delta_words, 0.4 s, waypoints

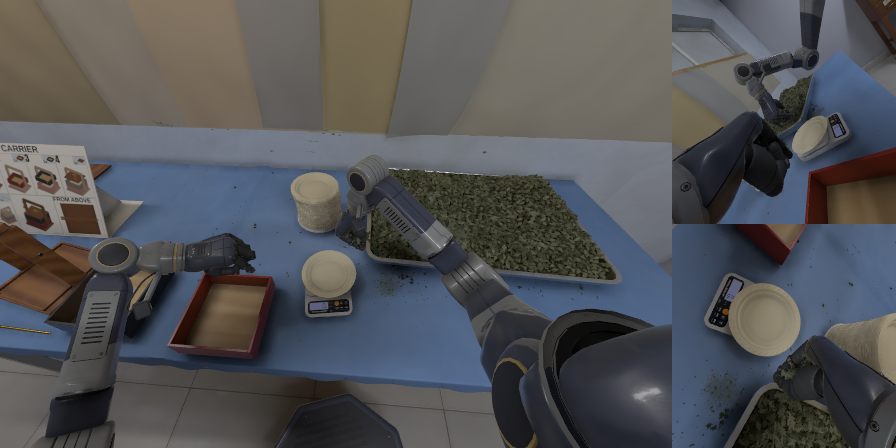R 73 527 410, 51 86 -3, -84 50 19, 0, tips 13 45 123, 22 48 125, 5 48 126, -13 47 122, -28 87 110. L -203 484 305, 45 86 25, -85 50 -17, 0, tips 21 -44 80, 17 -47 124, 6 -43 75, -10 -40 66, -22 -38 60. Base. Head -12 47. Camera 1383, 0 73 68, 100 0 0

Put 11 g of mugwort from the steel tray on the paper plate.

R left 51 down 14 near 34 tipaway 0t506526486i496483491m500490495r500500500l500502500 Lt500500500i500499501m500500500r500500500l500500500 B500500500
